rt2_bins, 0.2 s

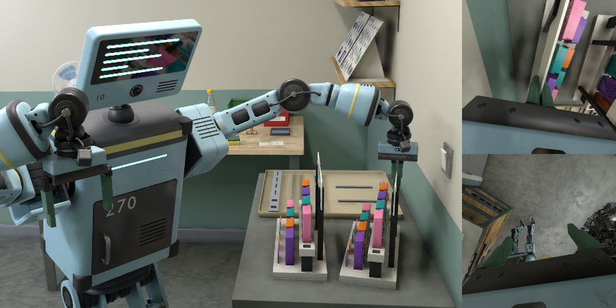R 380 -300 410, 0 -1 -100, 0 -100 1, 110. L 469 667 250, 0 -1 -100, -85 -52 0, 2. Base. Camera 1380 -766 833, -73 63 -28, 66 75 -3

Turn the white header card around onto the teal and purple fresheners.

0 128 128 128 128 128 128 0 128 128 130 128 127 128 224 128 128 128
